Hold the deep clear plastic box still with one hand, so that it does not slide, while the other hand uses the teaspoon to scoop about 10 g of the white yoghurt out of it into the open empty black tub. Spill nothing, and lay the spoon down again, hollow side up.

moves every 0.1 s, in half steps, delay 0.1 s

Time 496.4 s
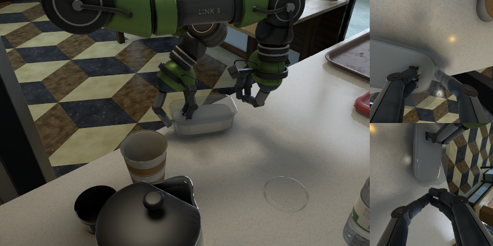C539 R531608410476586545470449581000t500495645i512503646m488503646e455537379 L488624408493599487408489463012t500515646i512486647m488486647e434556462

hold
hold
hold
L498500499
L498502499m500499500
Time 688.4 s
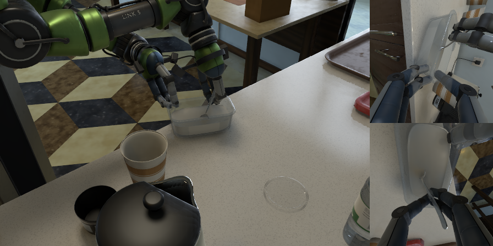C539 R514613415515598509462497592000t500496644i512503646m488503646e425553381 L487617418547555431531416455006t500514646i512487646m488496645e384554479

R507484504489500526500
R506484501489500526500
R506486501490500524500 Lt500494498m500501500
R504488500492500521500 Lt500493497
R502490501495500515500
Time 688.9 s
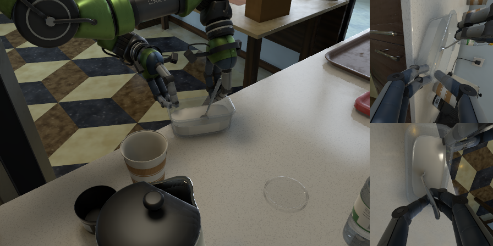C539 R515610416495600501462497593000t500496644i512503646m488503646e437547388 L487617418547555431531416455005t500514646i512487646m488496645e384554480

R500494500
R500496500498500504500
hold
hold
hold
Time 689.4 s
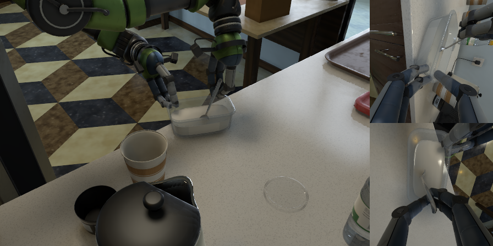C539 R516609416488599499463497593000t500496644i512503646m488503646e441544390 L487617418547555430531416455005t500514645i512487646m488496645e384554479

Li500504499m500502499
hold
hold
R503498499501500494500
R507498499503498490500
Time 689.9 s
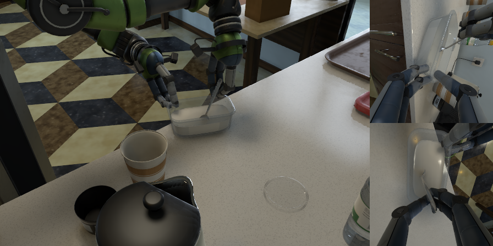C539 R516609416488599498463497593000t500496644i512503646m488503646e441543390 L487617418547555430531416455005t500514645i512487646m488496645e384554479

R510498498503498486500
R512498499503496486500
R512498499503496486500
R513498500503496486500
R512500499503498486500
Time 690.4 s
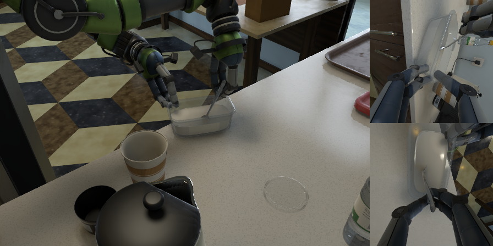C539 R519609416497600500461499592000t500496644i512503646m488503646e439545389 L487617418547555431531416455005t500514645i512487646m488496645e384554479

R511500501505498485500
R511500501505498485500
R512502499507496486500
R510502498507496486500
R511502496508496484500
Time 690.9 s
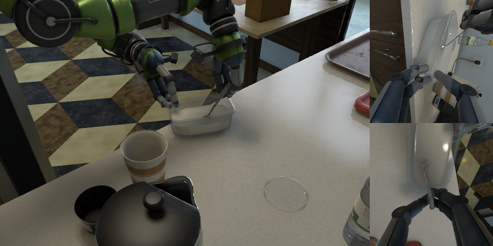C539 R522609417508600503459500591000t500496644i512503646m488503646e436547387 L487617418547555430531416455005t500514645i512487646m488496645e384554480

R510502498508496484500
R510502498507498486500
R510502498507498486500
R510502498507498486500
R507504499506498487500
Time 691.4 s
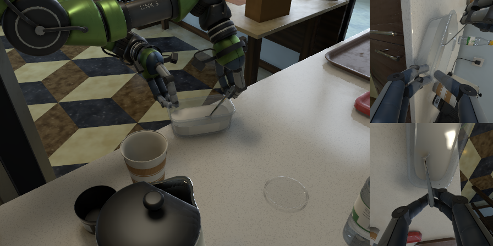C539 R525610416519598509457500590000t500496644i512503646m488503646e432550384 L487617418547555431531416455005t500514645i512487646m488496645e384554479

R507502499506498487500
R507504499505498489500
R505504498505498489500
R504504497504500491500
R501504498504500493500
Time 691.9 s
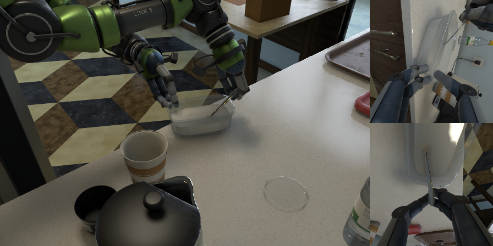C539 R527611416528595514455500589000t500496644i512503646m488503646e429551382 L487617418547555431531416455005t500514645i512487646m488496645e384554479

hold
hold
hold
hold
hold
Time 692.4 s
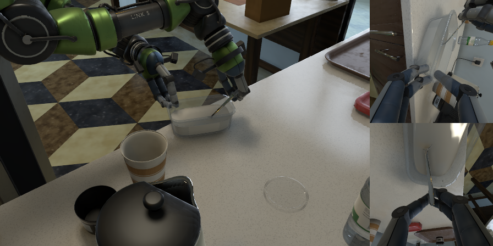C539 R528612416531594515455500589000t500496644i512503646m488503646e428552382 L487617418547555431531416455005t500514645i512487646m488496645e384554479

hold
R501502498
R504506500i500495498m500496498
R504508500t500501499i500499499m500500499
R504506500t500493500i500507500m500507500
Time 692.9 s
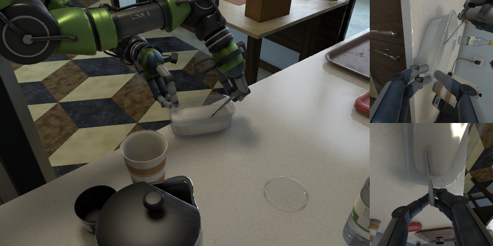C539 R528612416531594515455500589000t500496644i512503646m488503646e428552382 L487617418547555431531416455005t500514645i512487646m488496645e384554479

Rt500488501i500512501m500511501
R500500500i500511501m500511501
R498500499m500507501
hold
Ri500502500
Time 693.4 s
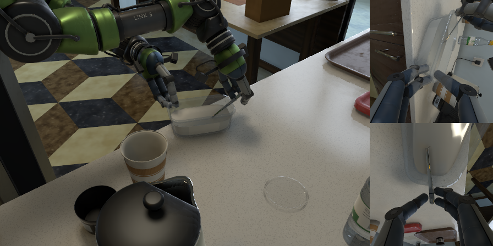C539 R529613417531594515455500589012t500485645i512514647m488514646e429551382 L487617418547555431531416455005t500514645i512487646m488496645e384554479

Rt500499500i500503500
Lt500495498i500503499m500501499
hold
Ri500503501
hold
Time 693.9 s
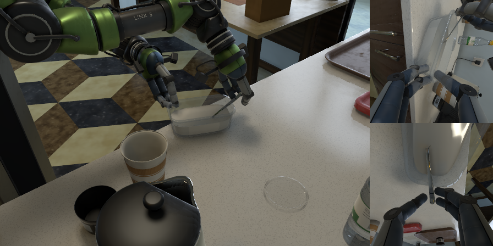C539 R529613417531594515455500589014t500483645i512515646m488515646e429551382 L487617418547555431531416455005t500514645i512487646m488496644e384554479

hold
Ri500503501
hold
hold
Lm500500501
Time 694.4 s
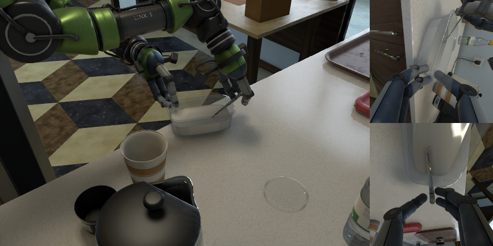C539 R529613417531594515455500589015t500483645i512515646m488515646e429551382 L487617418547555431531416455005t500514645i512487646m488496644e384554479

Rt500498500i500505501m500502500
Rt500497500i500508501m500504500
R497496501t500497500
Ri500508501
R495494502i500507501
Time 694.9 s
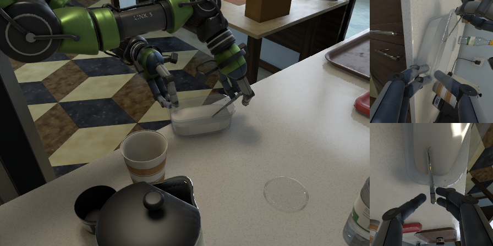C539 R529613417531594515455500589020t500481645i512518646m488518646e429551382 L487617418547555430531416455005t500514645i512487646m488496645e384554480

R496492500
R494488499
R493484496i500501501
R491482496i500497500
R487482494502500496500i500495499
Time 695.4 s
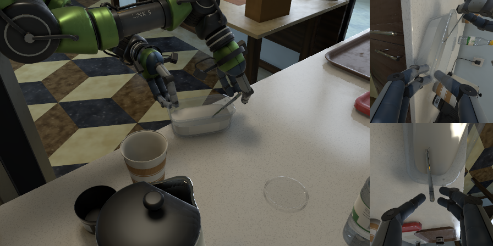C539 R528611417531594515455500589024t500480645i512524647m488519647e428552382 L487617418547555430531416455005t500514645i512487646m488496645e384554479

R484484492503500495500
R480490490504498491500
R478492489505498489500
R478496487506498487500
R476496486507498486500
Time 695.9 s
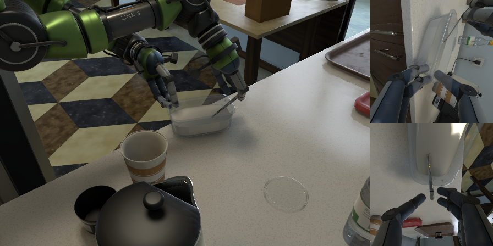C539 R525608415535592517454500589022t500480645i512520646m488519647e422554379 L487617418547555430531416455005t500514645i512487646m488496645e384554479

R481496489506498487500
hold
Li500502500m500501499
hold
hold
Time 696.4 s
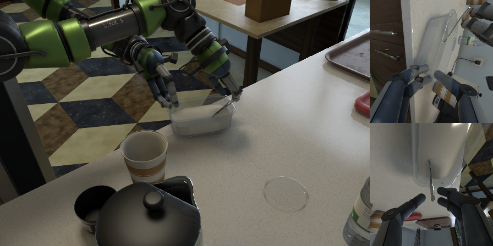C539 R522608413541589521453501589022t500480645i512519646m488519647e416556375 L487617418547555431531416455005t500514645i512487646m488496645e384554479

hold
Rt500499500i500501500m500501500
Rt500489503i500510503m500511503
Rt500472505i500524504m500528505
Rt500458503i500543503m500546502
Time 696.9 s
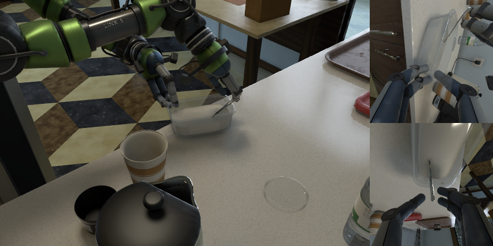C539 R522608413541589521453501589026t500478646i512521647m488521647e416556375 L487617418547555431531416455005t500514645i512487646m488496644e384554479

Rt500459498i500545498m500544497
Rm500531495
Rt500483496i500516496
hold
hold
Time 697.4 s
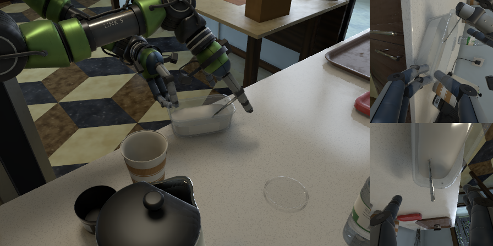C539 R522608413541589521453501589126t500429647i512571648m488573647e416556375 L487617418547555431531416455005t500514645i512487646m488496644e384554479

Rt500505499i500495499m500494499
Rt500512499i500489499m500488499
Rt500511499
Rt500510499i500490499m500489499
Rt500512500i500489500m500488500
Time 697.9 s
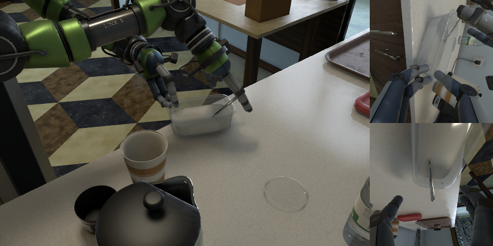C539 R522608413541589521453501589111t500435646i512563647m488563647e416556375 L487617418547555431531416455005t500514645i512487646m488496644e384554479

Rt500512500i500488500m500487500
Rt500512500i500488500m500487500
Rt500512497i500488497m500487495
Rt500512493i500488493m500487491
Rt500513487i500487487m500486485
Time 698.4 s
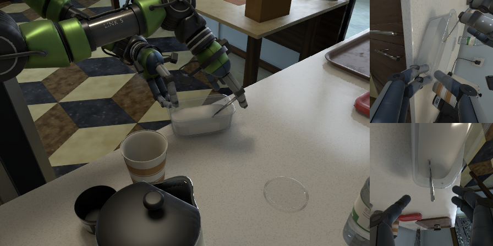C539 R522608413541589521453501589077t500452645i512547646m488545645e416556375 L487617418547555431531416455005t500514645i512487646m488496644e384554479

Rt500513487i500488487m500488489
Rt500512491i500489491m500490493
Rt500511495i500490495m500490497
Rt500509498i500490498m500489499
Ri500489499m500495499
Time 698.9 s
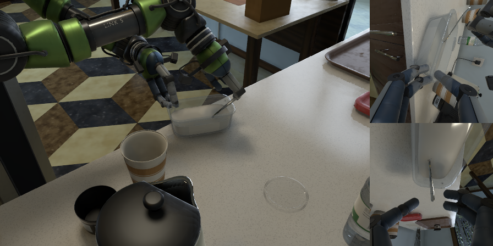C539 R522608413541589521453501589039t500471630i512528631m488527631e416556375 L487617418547555431531416455005t500514645i512487646m488496644e384554479

Rt500505500i500495500m500495500
Rt500505500i500495500m500496500
Rt500505500
Rt500502499m500499500
Rt500501500m500499500
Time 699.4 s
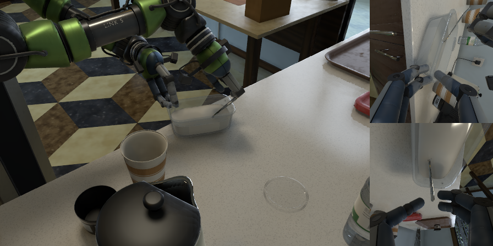C539 R522608413541589521453501589021t500480630i512518630m488518630e416556375 L487617418547555431531416455005t500514645i512487646m488496644e384554479

Rt500501500
hold
hold
hold
R499506502501500498500 Li500503499
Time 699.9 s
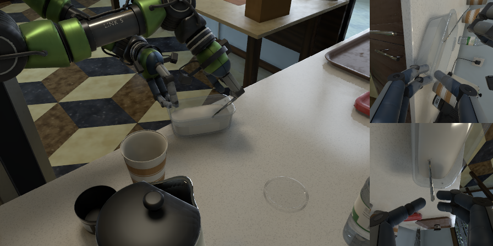C539 R522608413541589521453501589018t500482629i512517630m488517630e416556375 L487617418547555431531416455005t500514645i512487646m488496644e384554479

R503514504504500497500
R505520504
R506518505502502496500
R506516505502502496500
R505514504
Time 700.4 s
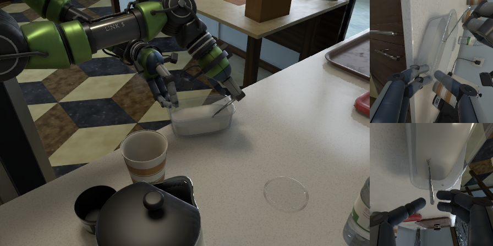C539 R523611414542588522454500589018t500482629i512517630m488517630e416556375 L487617418547555431531416455005t500514645i512487646m488496644e384554479

R504512502501500498500
R504510502
R504508502
R504508502
R502506501
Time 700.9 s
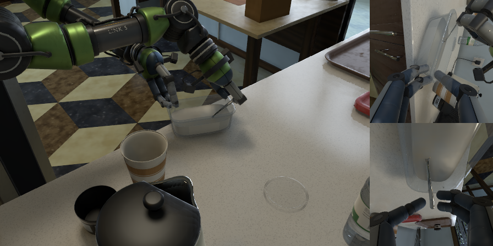C539 R525614415544587522454500589018t500482629i512517630m488517630e417556376 L487617418547555431531416455005t500514645i512487646m488496644e384554479

hold
hold
hold
hold
hold
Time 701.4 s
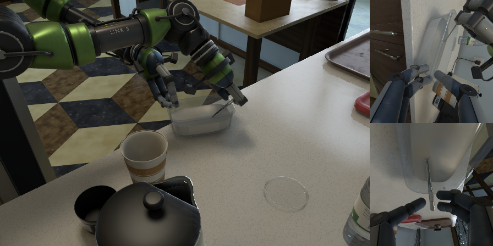C539 R525615415544587522454500589018t500482629i512517630m488517630e418556376 L487617418547555431531416455005t500514645i512487646m488496644e384554479

hold
hold
R497500501
R499502502
hold
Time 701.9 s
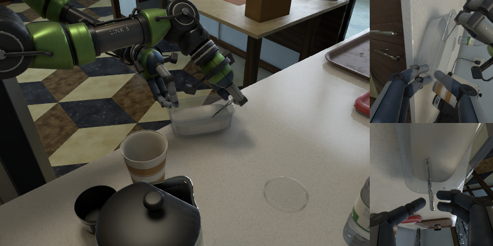C539 R525615415544587522454500589018t500482629i512517630m488517630e418556376 L487617418547555431531416455005t500514645i512487646m488496644e384554479

hold
hold
Rt500505500i500495500m500495500
hold
Rt500505500m500495500
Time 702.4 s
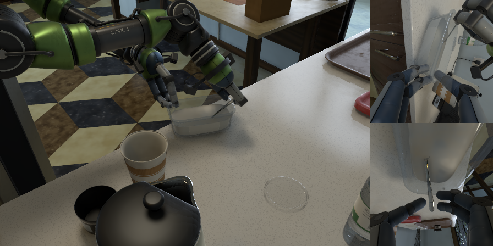C539 R525615416544587522454500589017t500483629i512517630m488516630e418556377 L487617418547555431531416455005t500514645i512487646m488496644e384554479

Rt500505500i500495500m500495500
Rt500505500i500495500m500495500 Lm500499500
Rt500505500m500495500
Rt500505500i500495500m500495500
Rt500500501i500495500m500499500
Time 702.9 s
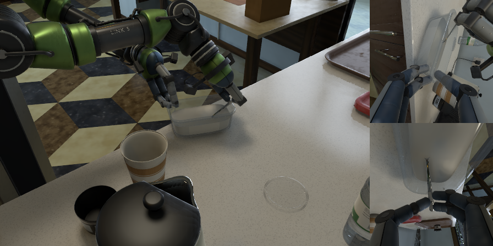C539 R525615416544587522454500589001t500491629i512509630m488509631e418556377 L487617418547555431531416455005t500514645i512487646m488496644e384554479

Rt500501499i500499499m500499499
Rt500503498i500498498m500497498
R498500499t500505496i500497497m500496497
hold
Rt500505497i500496498
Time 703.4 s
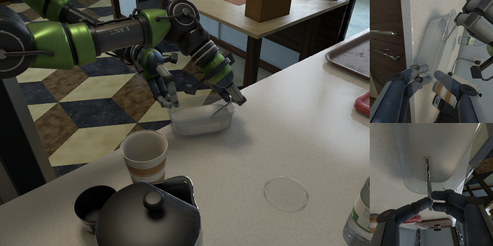C539 R525615416544587522454500589000t500491629i512508631m488508631e418556377 L487617418547555431531416455005t500514645i512487646m488495644e384554479

hold
hold
hold
hold
hold
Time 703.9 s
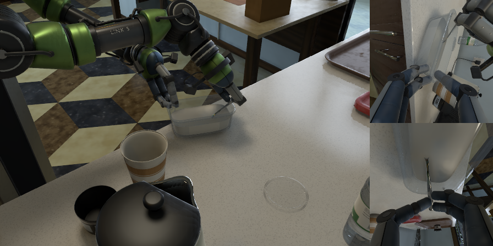C539 R525615416544587522454500589000t500492629i512508631m488508631e418556377 L487617418547555431531416455005t500514645i512487646m488495644e384554479

hold
R498498499
R498498499502502501500
R498496499
hold
